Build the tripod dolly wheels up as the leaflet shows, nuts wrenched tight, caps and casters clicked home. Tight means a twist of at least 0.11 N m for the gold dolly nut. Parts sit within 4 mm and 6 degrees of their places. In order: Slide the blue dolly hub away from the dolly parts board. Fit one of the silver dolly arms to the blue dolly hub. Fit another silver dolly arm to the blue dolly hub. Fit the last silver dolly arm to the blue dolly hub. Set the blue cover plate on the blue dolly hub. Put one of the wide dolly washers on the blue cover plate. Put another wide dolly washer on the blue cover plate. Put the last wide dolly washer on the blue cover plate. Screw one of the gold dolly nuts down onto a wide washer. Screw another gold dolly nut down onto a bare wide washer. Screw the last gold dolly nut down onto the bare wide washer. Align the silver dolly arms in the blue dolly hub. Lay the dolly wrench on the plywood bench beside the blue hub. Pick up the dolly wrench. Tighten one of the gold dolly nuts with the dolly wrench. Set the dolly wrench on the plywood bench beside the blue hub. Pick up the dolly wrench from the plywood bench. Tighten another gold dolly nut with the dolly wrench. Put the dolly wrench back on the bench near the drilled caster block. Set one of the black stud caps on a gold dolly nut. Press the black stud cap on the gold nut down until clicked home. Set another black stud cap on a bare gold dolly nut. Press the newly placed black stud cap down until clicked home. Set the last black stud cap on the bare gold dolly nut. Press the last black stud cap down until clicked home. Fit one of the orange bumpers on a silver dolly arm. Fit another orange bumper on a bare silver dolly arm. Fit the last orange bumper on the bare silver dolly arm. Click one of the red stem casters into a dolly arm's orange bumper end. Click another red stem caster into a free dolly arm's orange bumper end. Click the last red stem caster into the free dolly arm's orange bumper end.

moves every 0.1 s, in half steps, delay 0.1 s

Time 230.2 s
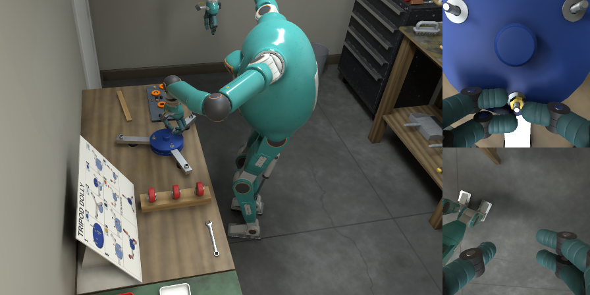C541 R500743756500600500466500594039t500471645i512528646m488528646e555694806 L464785601500600500412500547007t500513629i512485631m488494628e506710543

L493502501500384500500m500495502
L494500499500384500500t500500501m500495502e499498502
L495500498500392500500m500496502
L496500498500434500500
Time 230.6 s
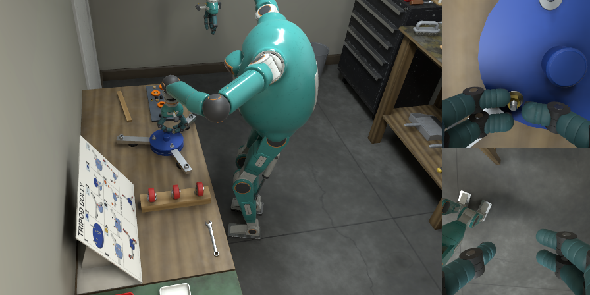C541 R501743756500600500466500594039t500471645i512528646m488528646e555694806 L463786601500600500407500464008t500514629i512487631m488490629e506711543

L498502499500476500500
hold
Li500501500
L500500500t500495500m500504501
L501500503
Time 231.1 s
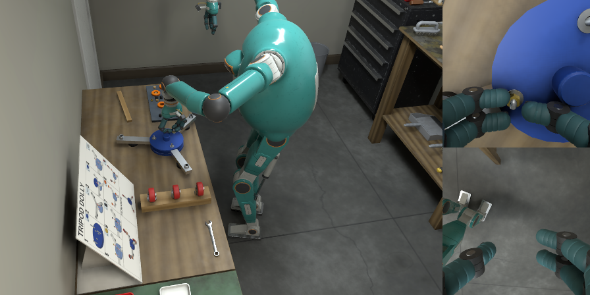C541 R501743756500600500466500594039t500471645i512528646m488528646e555694806 L463785601500600500421500439010t500514630i512486631m488488630e506710543

L500500504498502499500t500495500m500505500
L501500503498504499500t500499500m500506500
L501500503500512500500t500499499i500502499m500501499
L504500502500550500500t500497497i500504498m500502498
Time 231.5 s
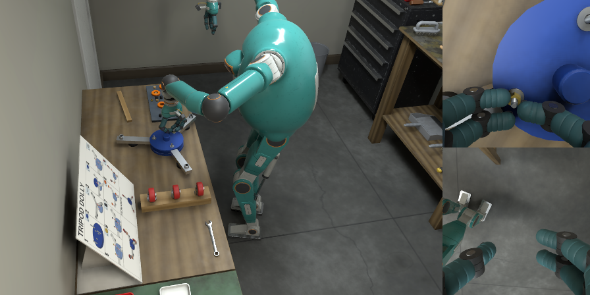C541 R500743756500600500466500594039t500471645i512528646m488528646e555694806 L463785601500600500420500440003t500510630i512487631m488493631e505711543

L505500502500590500500
L505500502500610500500t500494496i500505498m500503498
L506500501503614499500i500506498
L507500499502614501500e503490499
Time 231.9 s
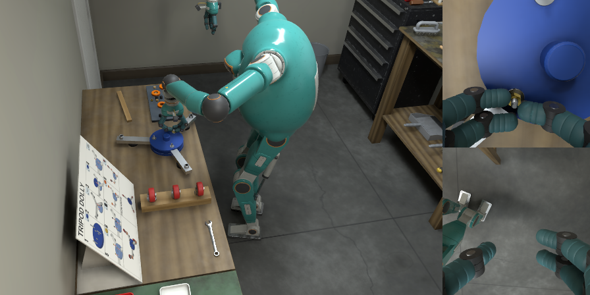C541 R500743756500600500466500594039t500471645i512528646m488528646e555694806 L464785602500600499400500491002t500510630i512487631m488495629e505711543

L506500496500614500500t500493495i500507497m500502499
L506500496500612500500t500492495
L505500494500614500500i500508496m500502499
L503500493502614501500
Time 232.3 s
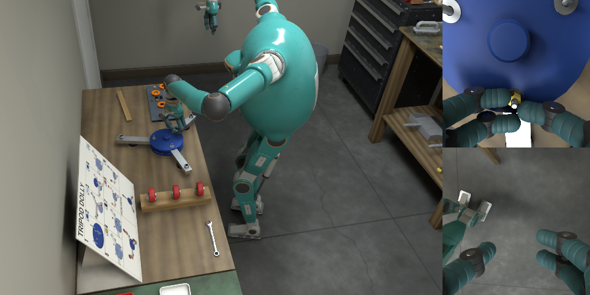C541 R501743756500600500466500594039t500471645i512528646m488528646e555694806 L465785602500600500427500568000t500510630i512487631m488497628e506710543

L501500492502604501500
L501500494500566500500
hold
hold
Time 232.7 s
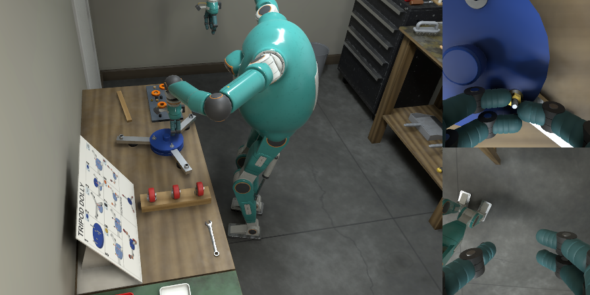C541 R501743756500600500466500594039t500471645i512528646m488528646e555694806 L466785601500600500488500599000t500510630i512488631m488498628e507709542

hold
L498500495500496500500t500496497i500504498
L496500494500488500500t500500499i500501500
L495500496500448500500t500502500i500498500m500498500e499494502
L494500499499408502500t500503500i500496500m500497500
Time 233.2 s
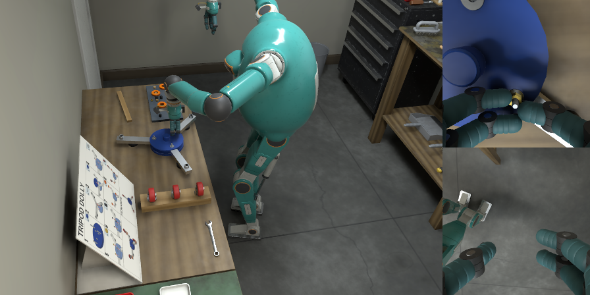C541 R501743756500600500466500594039t500471645i512528646m488528646e555694806 L466785601500600500488500599000t500510630i512488631m488498628e507709542

L493500501497388501500t500503500m500496500
L496502505498384499500i500499500
L496500505500384500500i500501500
L495500502500386500500i500502500m500495502
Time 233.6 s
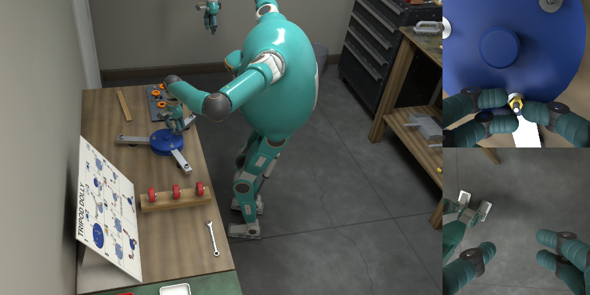C541 R501743756500600500466500594039t500471645i512528646m488528646e555694806 L465785601500600499431500572006t500513630i512485631m488495628e506710543

L496500500500386500500m500494502e497498503
L496500500500386500500
L494500499500386500500m500496502
L494500499498394499500
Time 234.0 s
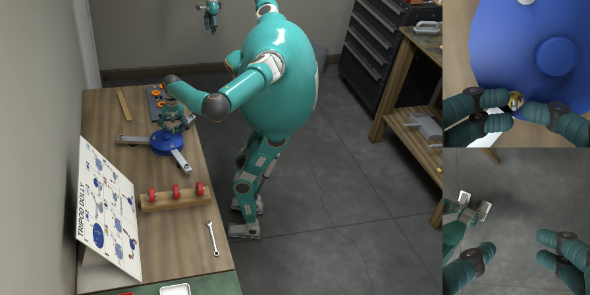C541 R501743756500600500466500594039t500471645i512528646m488528646e555694806 L463785601500600500401500485009t500514630i512487631m488490629e506710543

L496500498498432499500
L498500499500474500500
Li500501499
hold
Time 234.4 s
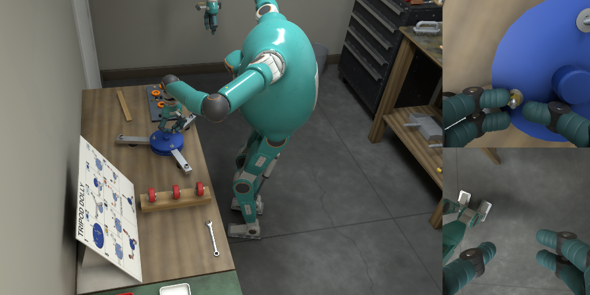C541 R501743756500600500466500594039t500471645i512528646m488528646e555694806 L463785601500600499421500438010t500514630i512486631m488488631e506711543

Lt500495500m500504500
L499500502500502500500m500505500
L501500503t500495500m500505500
L501500503502504501500t500496499m500505500
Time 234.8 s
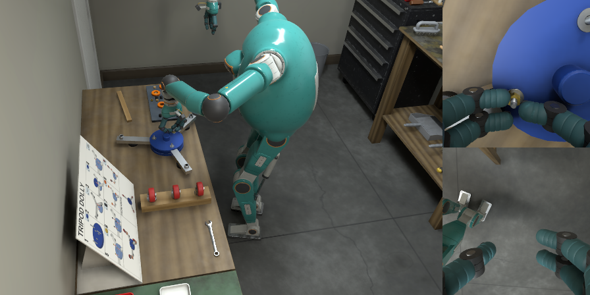C541 R501743756500600500466500594039t500471645i512528646m488528646e555694806 L463785601500600500421500439004t500510630i512487630m488491631e506711543

L501500503502514501500t500498500m500504500
L504500502500550500500t500498498i500502500m500501499
L505500502500590500500t500495496i500504498m500502497
L505500502500608500500t500493494i500506497m500503497
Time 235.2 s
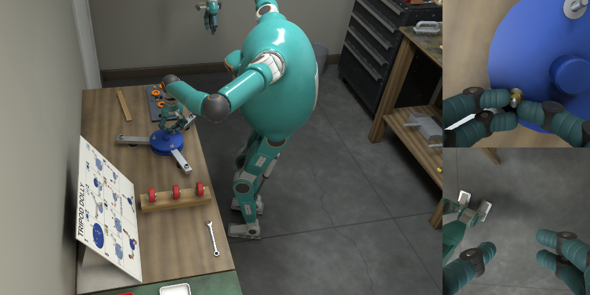C541 R501743756500600500466500594039t500471645i512528646m488528646e555694806 L463785602500600500412500453002t500509631i512487630m488495631e506711543

L506500501500614500500e500492500
L507500499500616500500t500492495i500508497m500503499
L508500497500616500500
L506500496502614501500
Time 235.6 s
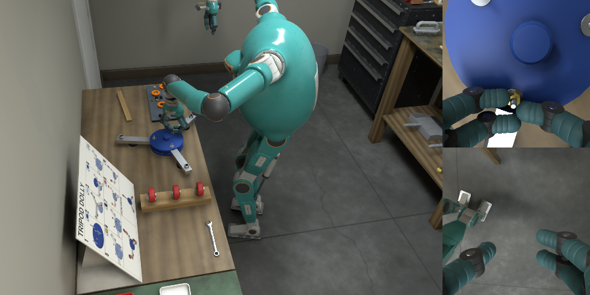C541 R500743756500600500466500594039t500471645i512528646m488528646e555694806 L464785602500600500409500542000t500509630i512487631m488498628e506710543

L505500494502614501500i500508496
L503500493500612500500
L501500492500606500500e503492499
L499500493500568500500
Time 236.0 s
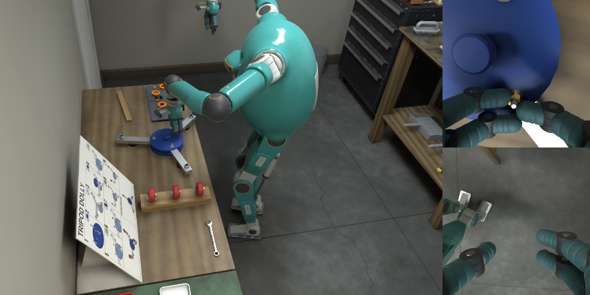C541 R501743756500600500466500594039t500471645i512528646m488528646e555694806 L465785601500600500471500596000t500509630i512487631m488498628e507710543

L498500495500524500500
hold
hold
L496500494499496502500t500494497i500506497
L497500492499486502500t500498499i500502499
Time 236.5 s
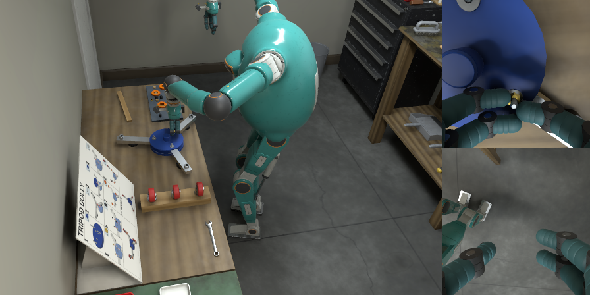C541 R501743756500600500466500594039t500471645i512528646m488528646e555694806 L466785601501600500491500600000t500509630i512487631m488498628e507709542

L494500493497448501500t500501500i500499500m500499500
L495502498498408499500t500502499i500497500m500497500
L494502499498386499500t500503499i500495500m500496500
L496502500500382500500i500497500m500496500
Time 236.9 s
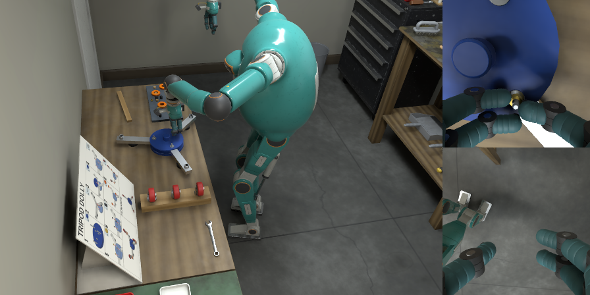C541 R501743756500600500466500594039t500471645i512528646m488528646e555694806 L465785601500600500458500591002t500511631i512487631m488497628e507709543

L495500502499382502500i500501500e497500503
L495500502498384499500t500501500
L492500503498384499500t500501500i500503500m500496501
L493502501500386500500m500495502
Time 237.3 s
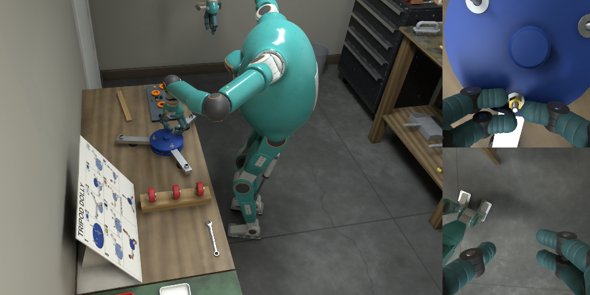C541 R501743756500600500466500594039t500471645i512528646m488528646e555694806 L464785601500600500404500527007t500513630i512485631m488494628e506710543

L495500498500386500500m500495502
L495500498500392500500
L496500498498432499500e497496501
hold
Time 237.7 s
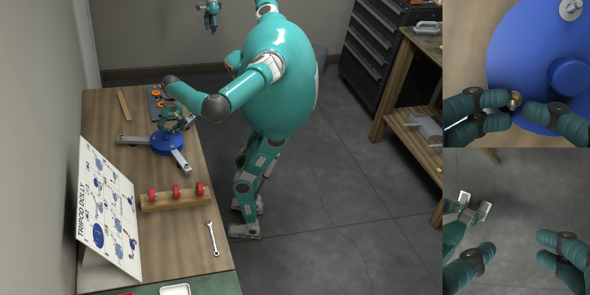C541 R501743756500600500466500594039t500471645i512528646m488528646e555694806 L463785601500600500415500447009t500514630i512486631m488489630e506711543

hold
hold
L499500506501502503500t500495500i500505500m500503501
L499500508t500494500i500506500m500504501
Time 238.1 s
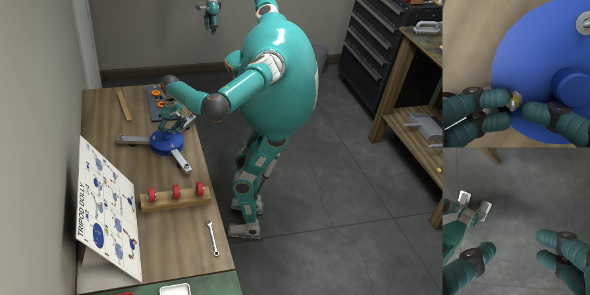C541 R501743756500600500466500594039t500471645i512528646m488528646e555694806 L463786601501600499421500438010t500514630i512486631m488488630e505710543

L499500506502504501500i500500499m500504501
L498500504502514501500t500500499i500499499m500505500
L503502503502554501500t500499498i500503498m500501499
L505500502500596500500t500496497i500506498m500502498
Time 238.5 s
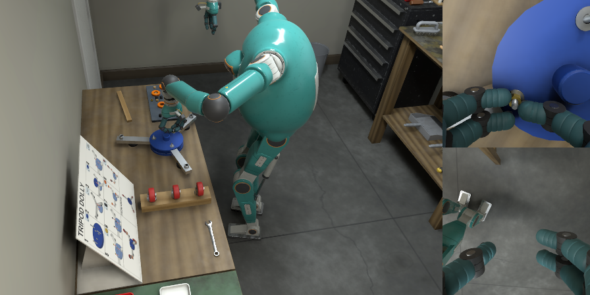C541 R501743756500600500466500594039t500471645i512528646m488528646e555694806 L463785602499600501419500442004t500510630i512487631m488492631e506710543

L506500501500616500500t500494496i500507497m500502497
L506500501500618500500t500493496i500507497m500503498
L507500499500620500500i500508496m500503498e503492499
L507500499502620501500t500493495
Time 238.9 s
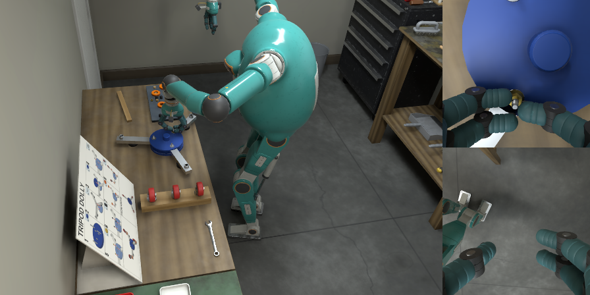C541 R501743756500600500466500594039t500471645i512528646m488528646e555694806 L464785602500600500401500516002t500510630i512488631m488495628e506711543

L506500496502620501500t500492495i500509496m500502499
L504500495500612500500
L503500497500572500500
L501500498500528500500
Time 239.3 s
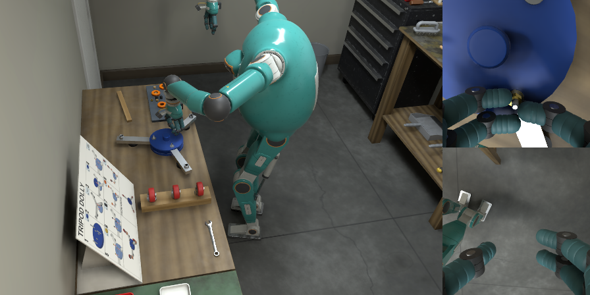C541 R501743756500600500466500594039t500471645i512528646m488528646e555694806 L465785602500600500448500585000t500510630i512488631m488497627e506710543

Lt500494496i500508496m500499501
Lt500493496i500509496m500500501
L501500498500498500500t500494496i500507496
L502500496500496500500t500498499i500502499m500500499
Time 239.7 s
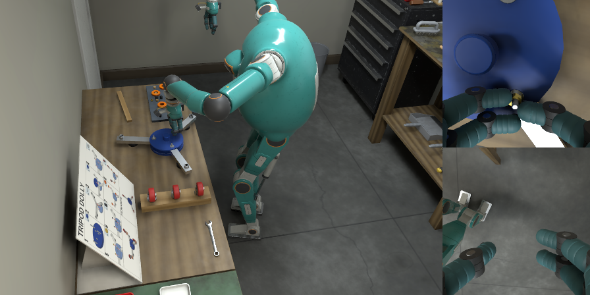C541 R501743756500600500466500594039t500471645i512528646m488528646e555694806 L465785602500600500459500591000t500510630i512488632m488497628e507710543

L502502496499490502500t500501500i500499500
L502502496497460501500t500502500i500497500m500498499
L501502498498434499500t500504500i500496500m500496500
L498502499500448500500i500498500
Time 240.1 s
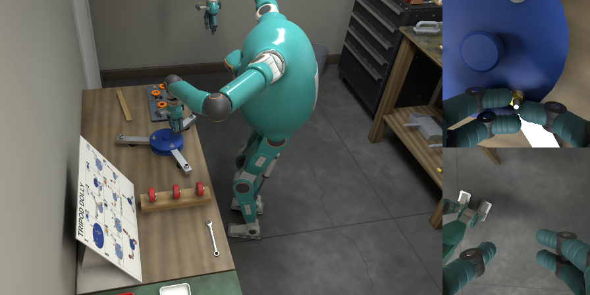C541 R501743756500600500466500594039t500471645i512528646m488528646e555694806 L465785601500600500447500585002t500512630i512488632m488497627e507710543

hold
L500500500500496500500
Lm500497501
Li500501500m500496502
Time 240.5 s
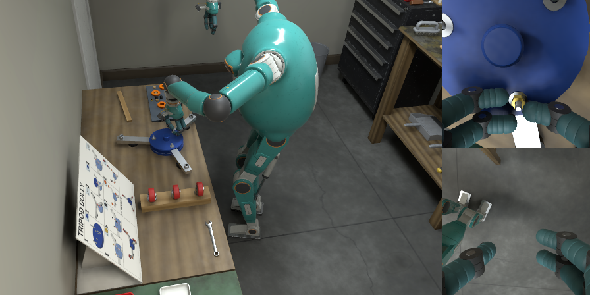C541 R501743756500600500466500594039t500471645i512528646m488528646e555694806 L465786601500600500429500571008t500514630i512485632m488494627e507710543

L500498500t500503499i500498499m500492502
L500484500m500493502
L499468502t500502500
L493454510500502500500m500497501e496476505
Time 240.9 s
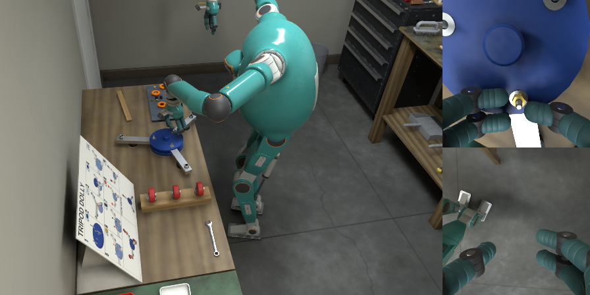C541 R501743756500600500466500594039t500471645i512528646m488528646e555694806 L465784601500600500429500571014t500516629i512485631m488487629e507710543

L488450523500506500500
L470464552500512500500
L457484582501518498500
L448494597500522500500
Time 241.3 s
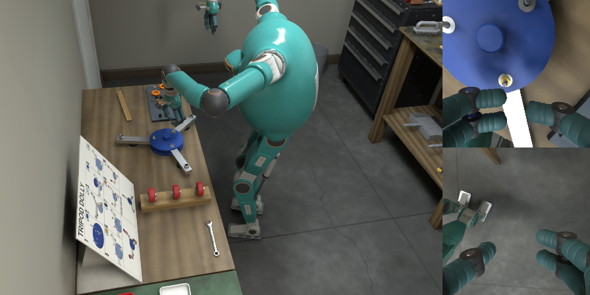C541 R501743756500600500466500594039t500471645i512528646m488528646e555694806 L462775607500600500432500574016t500517630i512484631m488484630e502707546

L446498601500522500500
L448500597500522500500
L448500597500522500500
L447500599501520503500
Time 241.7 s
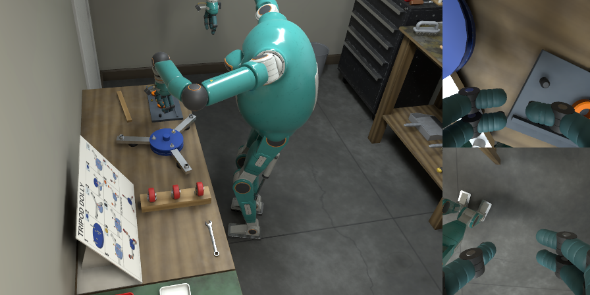C541 R501743756500600500466500594039t500471645i512528646m488528646e555694806 L450774628501600500445501584016t500517630i512484631m488484630e486714563

L447500599501520503500
L450502598500522500500
L451508596500522500500
L457528582501518503500
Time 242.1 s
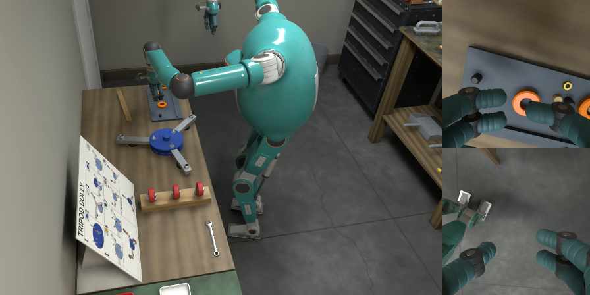C541 R501743756500600500466500594039t500471645i512528646m488528646e555694806 L439775649501600500459501591016t500517630i512484631m488484630e475716585

L466548562501514503500
L481554533
L492544512502502501500
L499524502
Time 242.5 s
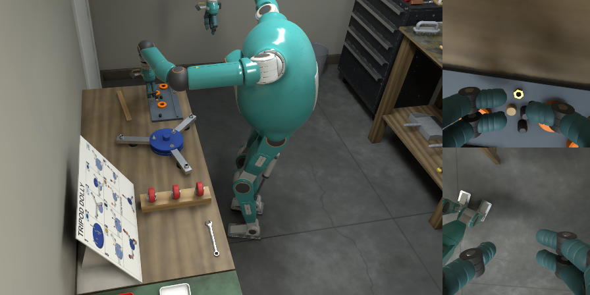C541 R500743756500600500466500594039t500471645i512528646m488528646e555694806 L432783663501600500469501595016t500517630i512484631m488484630e471721601

L501508498
hold
hold
hold
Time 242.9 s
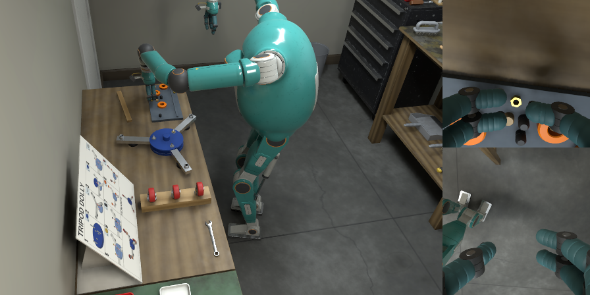C541 R501743756500600500466500594039t500471645i512528646m488528646e555694806 L431786663501600500469500595016t500517630i512484631m488484630e472722601

L500504500500502500500
L500510500
L503512499499504502500
L503512499499504502500
L501512498
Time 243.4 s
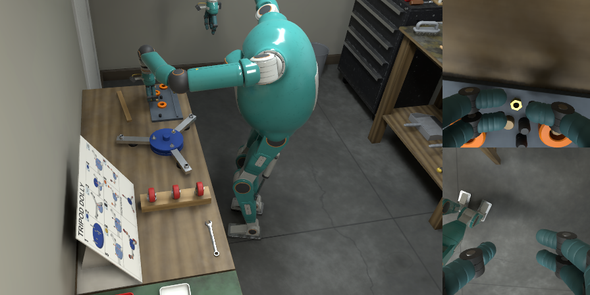C541 R501743756500600500466500594039t500471645i512528646m488528646e555694806 L432788663500600500471500596016t500517630i512484631m488484630e472723601

L500512500
L500510500
L500512500
L500512500
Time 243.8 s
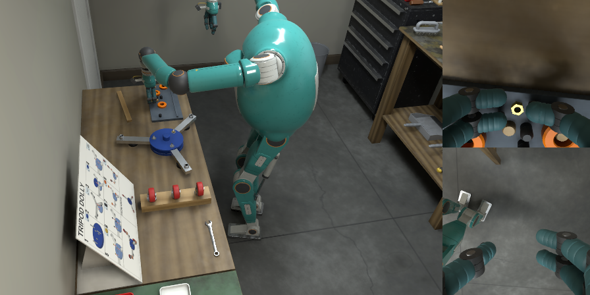C541 R501743756500600500466500594039t500471645i512528646m488528646e555694806 L432790663500600500472500596016t500517630i512484631m488484630e472724601

L499512502
L500510500
L500500500
Li500501501
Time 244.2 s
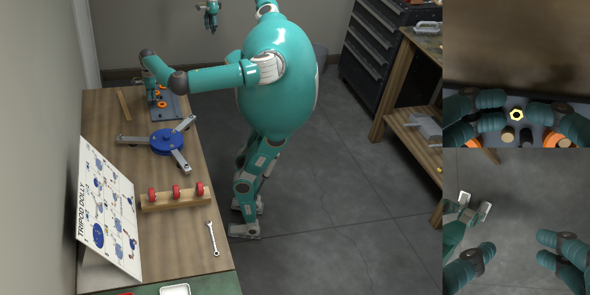C541 R501743756500600500466500594039t500471645i512528646m488528646e555694806 L432792663499600500472500596016t500516629i512484630m488484630e472725601

hold
Lt500501501
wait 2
Lt500497500i500504500m500503500
Lt500495500i500505500m500504501
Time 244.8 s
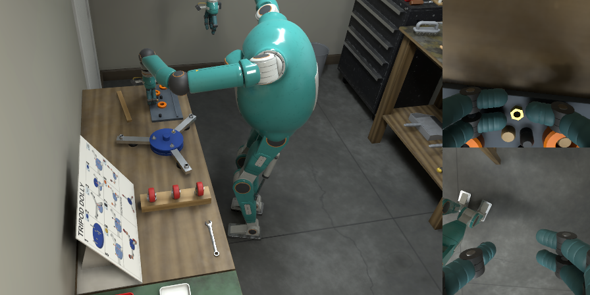C541 R501743756500600500466500594039t500471645i512528646m488528646e555694806 L432792663500600500472500596016t500517630i512484631m488484630e472725601

L500502500i500505500m500504501
Lt500496500i500505500m500505500
Lt500497500i500505500m500505500
Lt500497500i500505500m500505500
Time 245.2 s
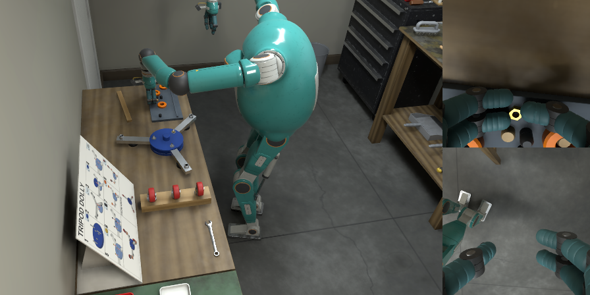C541 R501743756500600500466500594039t500471645i512528646m488528646e555694806 L432792663500600500472500596006t500512629i512490631m488488631e472725601

L500504500t500501500i500500499m500501500
Lt500499498i500500499m500502498
L500504500t500498498i500501499m500503498
Li500501499
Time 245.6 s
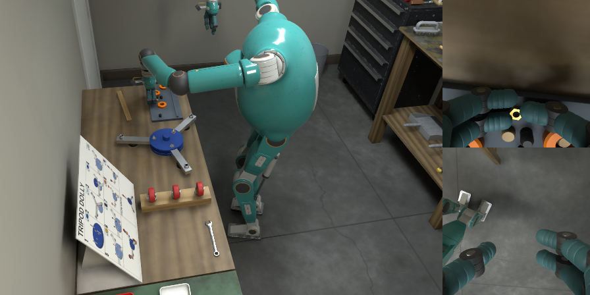C541 R501743756500600500466500594039t500471645i512528646m488528646e555694806 L432792663500600500472500596004t500512630i512493630m488489631e472725601

Lt500497499
Li500501500
hold
L500500500
L500494500
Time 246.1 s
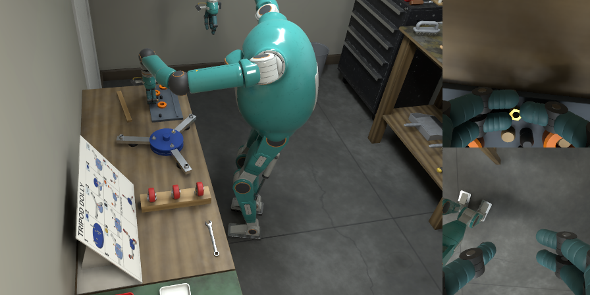C541 R501743756500600500466500594039t500471645i512528646m488528646e555694806 L432792663500600500472500596003t500512629i512494630m488489631e472725601

L500488500
L500476500
L500470500m500505498
L498480499
